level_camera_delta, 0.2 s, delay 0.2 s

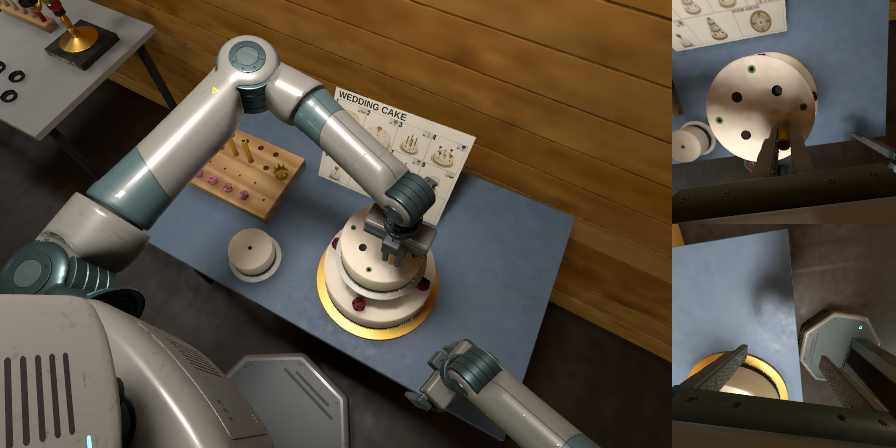R 183 964 94, -10 99 10, -69 0 -72, 128. L 97 820 321, 0 100 0, 88 0 -48, 17. Base. Camera 1116, -3 90 44, 100 3 0

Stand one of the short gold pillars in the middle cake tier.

R500500500500500500500 L500501501500500500513 B500500500
